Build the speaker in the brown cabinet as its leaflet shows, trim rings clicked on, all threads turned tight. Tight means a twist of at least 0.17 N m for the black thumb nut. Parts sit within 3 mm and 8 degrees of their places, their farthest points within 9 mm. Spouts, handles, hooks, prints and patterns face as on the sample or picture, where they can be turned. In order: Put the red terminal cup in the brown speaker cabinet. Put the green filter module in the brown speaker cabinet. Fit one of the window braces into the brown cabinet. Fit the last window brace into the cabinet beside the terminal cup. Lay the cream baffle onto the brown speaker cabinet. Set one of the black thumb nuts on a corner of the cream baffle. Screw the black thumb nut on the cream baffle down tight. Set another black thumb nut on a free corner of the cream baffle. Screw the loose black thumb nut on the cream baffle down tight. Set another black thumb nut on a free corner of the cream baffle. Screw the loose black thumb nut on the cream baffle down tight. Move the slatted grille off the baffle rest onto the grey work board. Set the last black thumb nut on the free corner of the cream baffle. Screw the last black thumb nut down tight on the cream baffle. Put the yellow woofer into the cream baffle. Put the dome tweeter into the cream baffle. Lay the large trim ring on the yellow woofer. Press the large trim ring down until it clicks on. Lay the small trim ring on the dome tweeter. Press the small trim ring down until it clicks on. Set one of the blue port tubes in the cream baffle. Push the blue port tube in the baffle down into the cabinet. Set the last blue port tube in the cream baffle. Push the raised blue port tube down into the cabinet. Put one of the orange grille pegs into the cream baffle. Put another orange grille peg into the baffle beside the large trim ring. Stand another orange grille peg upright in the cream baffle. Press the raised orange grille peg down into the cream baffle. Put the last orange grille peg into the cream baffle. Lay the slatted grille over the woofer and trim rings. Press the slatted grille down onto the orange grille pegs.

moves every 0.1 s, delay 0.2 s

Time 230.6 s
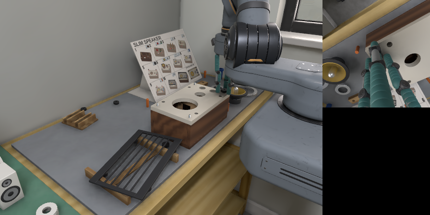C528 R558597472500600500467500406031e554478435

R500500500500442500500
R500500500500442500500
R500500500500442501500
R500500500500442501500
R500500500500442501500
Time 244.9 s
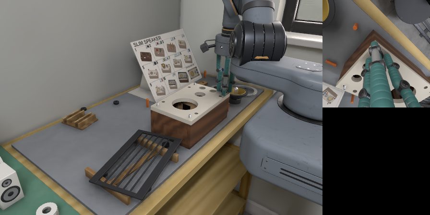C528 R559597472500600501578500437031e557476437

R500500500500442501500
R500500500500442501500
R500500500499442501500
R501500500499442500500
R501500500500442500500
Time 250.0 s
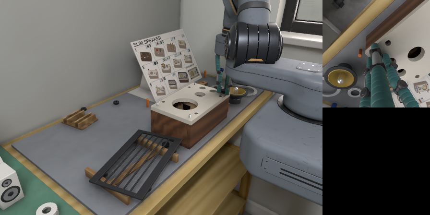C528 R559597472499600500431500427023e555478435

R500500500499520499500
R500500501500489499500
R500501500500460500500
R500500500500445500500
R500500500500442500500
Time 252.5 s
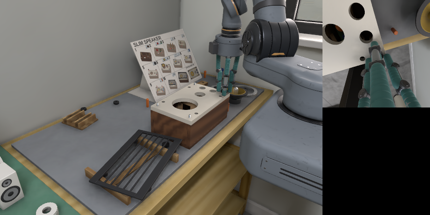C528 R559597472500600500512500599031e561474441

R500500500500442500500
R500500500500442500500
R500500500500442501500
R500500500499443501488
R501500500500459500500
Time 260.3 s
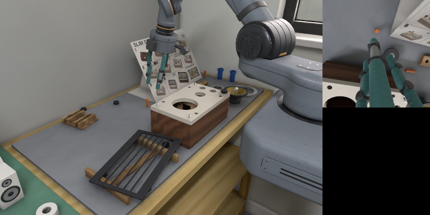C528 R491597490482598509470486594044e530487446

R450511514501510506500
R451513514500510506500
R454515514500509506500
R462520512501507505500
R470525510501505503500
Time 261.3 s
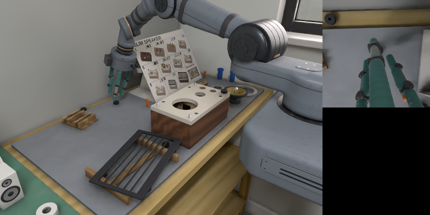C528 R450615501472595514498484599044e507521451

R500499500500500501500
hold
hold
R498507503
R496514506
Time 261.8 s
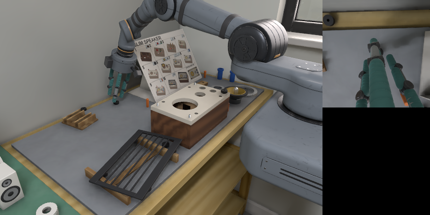C528 R450616501471595515498484599044e507521451

R495517505
R496514503501501500482
R498507501
hold
hold
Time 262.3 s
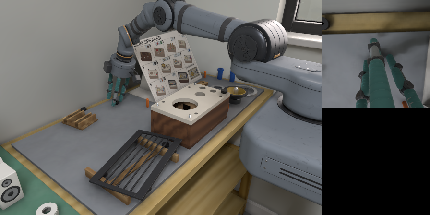C528 R448622503472595515499484599042e506529452

hold
R500501500
R501499500500500500496
R504489500499499500500
R511479500
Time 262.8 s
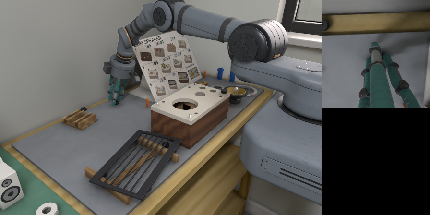C528 R448622503471595516499483599029e506529452

R528475498500498500500
R543477495500496500500
R551478494499495500500
R552480493499496499500
R551481493499496499500
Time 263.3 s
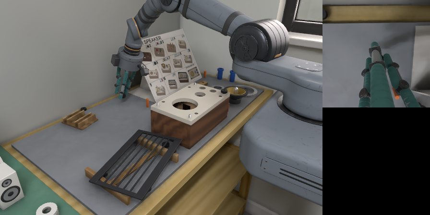C528 R459613503470594515496483598028e513513453

R550481493499495499500
R551480494499495499500
R552480494499496499500
R551480494499496499500
R551480494499495500500
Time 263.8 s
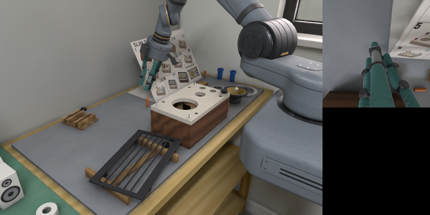C528 R487602499470594513488482598028e532493453

R551481494499495500500
R550481494499495500500
R550481495499496499500
R546483495499496499500
R534495496
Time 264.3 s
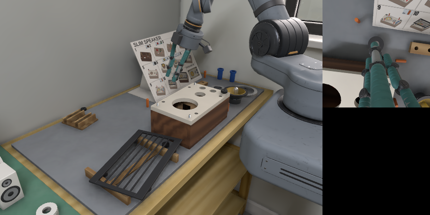C528 R514591496469594511480482596028e554481449

R520506498499498500500
R507508500
R501503501
R500500500
hold
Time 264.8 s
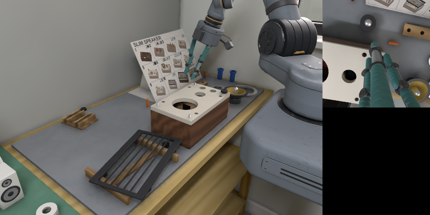C528 R530589495469595509476483596028e564478448

hold
R501502499
R502504498
R502505498
R503505498
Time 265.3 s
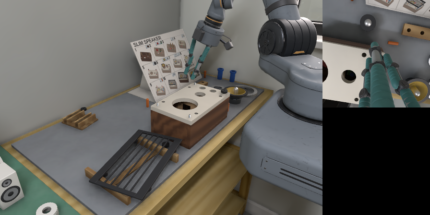C528 R530589494469595509476483596028e564478448

R503505498
R503505498
R502503498
hold
R500502500
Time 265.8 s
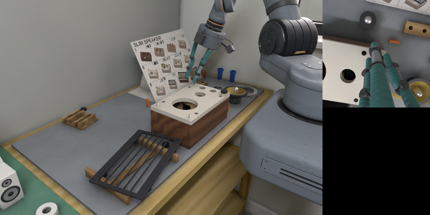C528 R531592493469595509476483596028e565479449

R499504500
R499505500
R500506500
R500506500
hold
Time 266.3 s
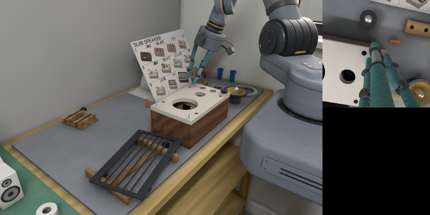C528 R531594493469595509476483596028e565479450

R500500500
hold
hold
hold
hold
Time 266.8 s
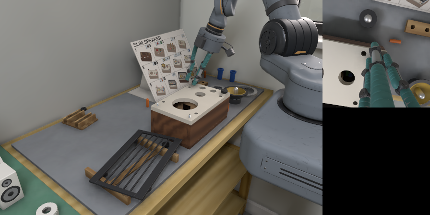C528 R531595493469595509476483596028e565480451

hold
R500500500500500500517
hold
hold
hold
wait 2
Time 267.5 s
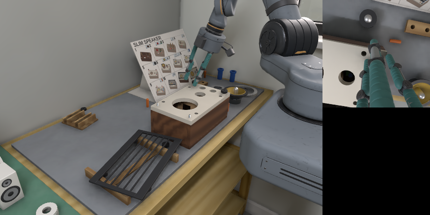C528 R531595493469595509476483596044e565480451

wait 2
R500499500500499499500
R500497500501494497500
R501494500502488495500
R503494499503480492500
R503496499504474489500
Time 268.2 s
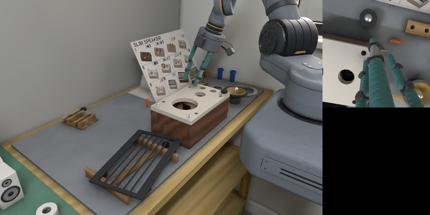C528 R531594493470595508472483594045e564480450

R503500500503470487500
R502504500502469487500
R502505500501470488500
R501504500500472489500
R501503500499478492500
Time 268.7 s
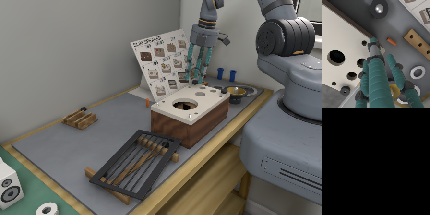C528 R533593493487599503429488570046e558481450

R500502500499485494500
R501501500500493497500
R500501499500498499500
hold
R500500500
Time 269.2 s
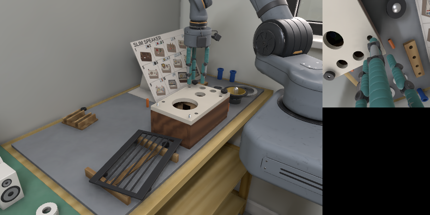C528 R533595493500600500409500540046e553484452

R500500500500499500488
R500501500500493500500
R500501500500486500500
R500502500500478501500
R501503500500475501500
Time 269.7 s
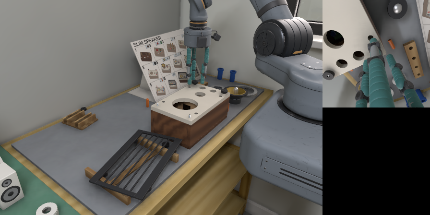C528 R533595493500600500407500536041e552484452

R501503500500478500500
R500501500500484500485
R500500500500492500500
R500500500
hold
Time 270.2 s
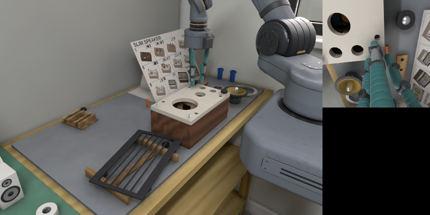C528 R533596493500600500400500499033e553484453

hold
hold
hold
hold
hold
hold
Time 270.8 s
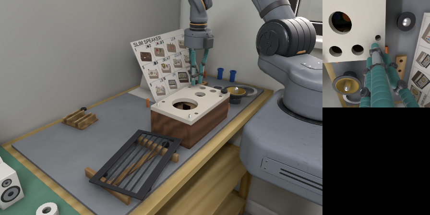C528 R533596493500600500400500497023e553484453

R500500501500523500500
R500500501500547500500
R500500501500557500500
R500500501500557499500
R500500501500557499500
R500500501500557499500
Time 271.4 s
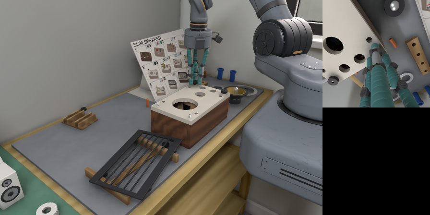C528 R533596493500600500419500559023e552484452

R501500501500557499500
R501500501500557499500
R501500501500558499500
R501500501500558499500
R501500500500557499500
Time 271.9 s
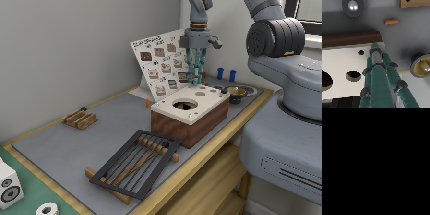C528 R533596493499600500512500599023e550484452

R501500500500557499500
R501500500500557499500
R501500500499557499500
R500500500499557499500
R500500500499557499500
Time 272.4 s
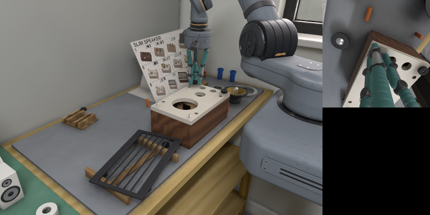C528 R533596493499600501593501538023e548484450

R500500500499557499500
R500500500500557499500
R500500500500557499500
R500500500500558499500
R500500500500557499500
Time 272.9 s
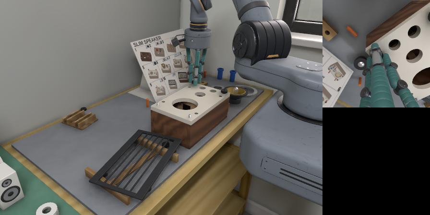C528 R533596493500600500578500438023e545485449

R500500500500557499500
R499500500500557499500
R499500500500557499500
R499500500499557499500
R499500500499557499500
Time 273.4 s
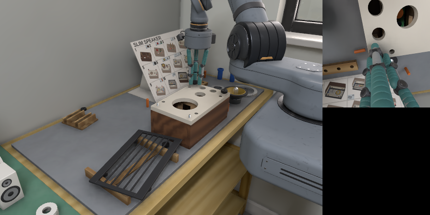C528 R534596493499600500483500401023e543486448

R499500501500557499500
R499500501500553499510
R499500501499537499508
hold
R500501500500482500500
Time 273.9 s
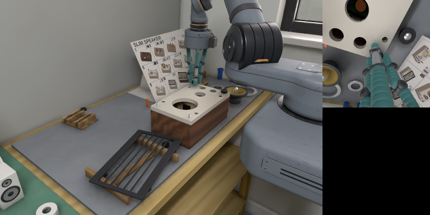C528 R534596493499600501408500462026e541488446

R500500499500455500500
R500500499500444500500
R500500500500442501500
R501500500500442501500
R501500500500442501500
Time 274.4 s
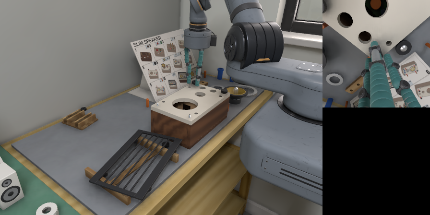C528 R533596493500600500443500418031e541487447

R500500500500442501500
R500500500500442500500
R500500500500442500500
R500500500500442501500
R500500500500442501500
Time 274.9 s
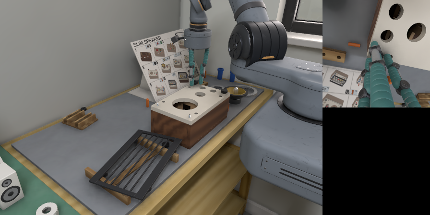C528 R533596493500600500545500411031e543486448

R500500500500442501500
R500500500499443500500
R500500501500443500500
R500500500500442501500
R500500500499442501500
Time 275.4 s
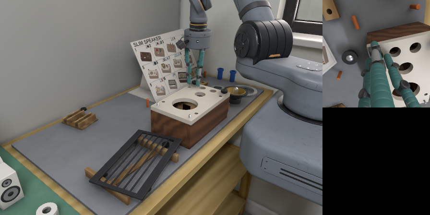C528 R533596493500600500600500498031e545485450

R501500500499442500500
R500500500500442500500
R500500500500442501500
R500500500500442501500
R501500500499442501500
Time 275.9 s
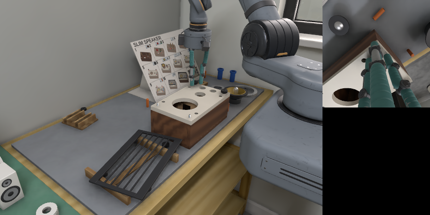C528 R533596493500600500549500587031e548484451

R500500500499442500500
R500500500500442500500
R500500500500443501500
R500500500500442501500
R500500500500442501500
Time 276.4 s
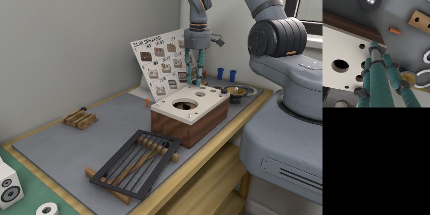C528 R533596493500600500446500584031e550484452

R500500500500442500500
R500500500500446500488
R500500500500463500500
R500500500500482500500
R500500500500494500500
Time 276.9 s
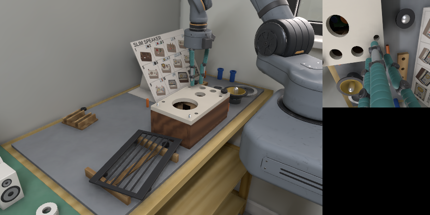C528 R533596493500600500400500498030e553484453

R500500500
hold
R501500500500500500494
hold
hold
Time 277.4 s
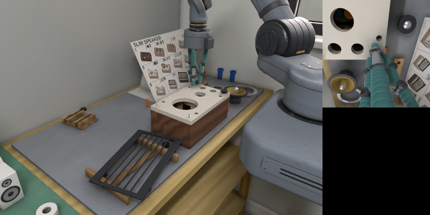C528 R533596493500600500401500489023e553484453

R501500500500524500500
R501500500500548500500
R501500500500558500500
R501500500500558500500
R501500500500558500500
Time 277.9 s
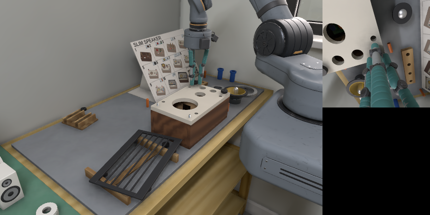C528 R533596493500600500406500533023e552484453

R500500500500558499500
R500500500500558499500
R500500500500558499500
R500500500500558499500
R500500500500557499500
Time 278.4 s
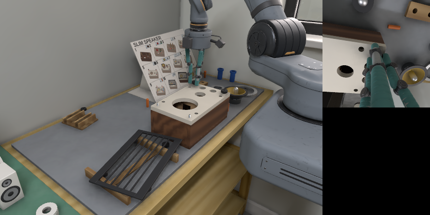C528 R533596493499600500485500599023e550484452

R500500500500557499500
R500500500500558499500
R500500500500558499500
R500500500499558499500
R499500500499558499500
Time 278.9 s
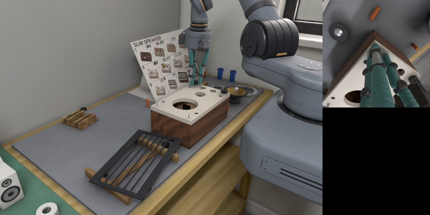C528 R533596493499600501580500560023e548484451

R499500500499558499500
R499500500499558499500
R499500501499558499500
R499500501500558499500
R499500501500558499500
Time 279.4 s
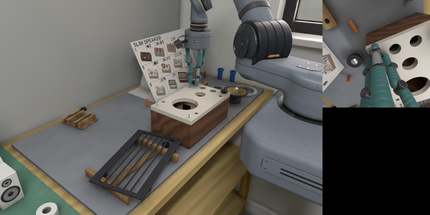C528 R534597493500600500591500458023e545485449

R499500501500558500500
R500500501500557499500
R500500501500558499500
R500500501500558499500
R500500501500558499500
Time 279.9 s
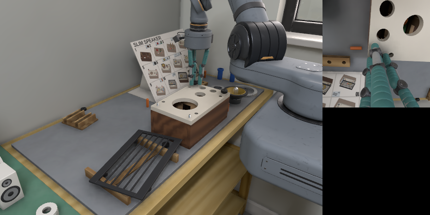C528 R533597493499600500506500400023e543486448

R500500501500558499500
R500500501500558499500
R500500501499554499510
R500500501499537499508
hold
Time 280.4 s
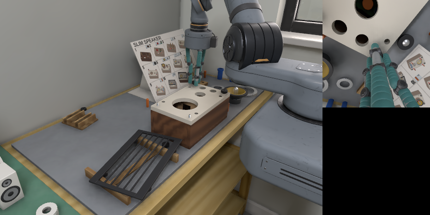C528 R533597493499600501415499447023e542488446

R500500499500482499500
R500500499500456500500
R500500500500444500500
R500500500500442500500
R500500500500442501500
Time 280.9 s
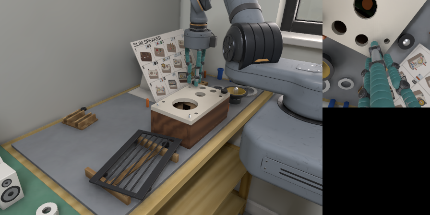C528 R533596493500600500426500432031e541488446

R500500499500442501500
R500500500500442501500
R500500500500442500500
R500500500500442500500
R500500500500442501500
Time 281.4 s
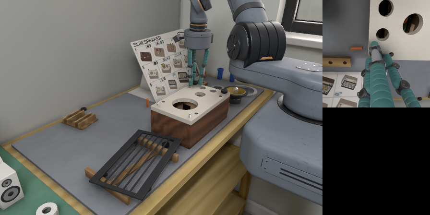C528 R533597493500600500525500403031e543486448

R500500500499442501500
R501500500499442500500
R500500500500442500500
R500500500500442501500
R500500500500442501500
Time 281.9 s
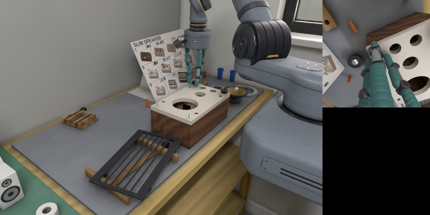C528 R534597493500600500597500477031e545485449

R501500500500442501500
R500500500499442500500
R500500500499443500500
R500500500500443501500
R500500500500442501500
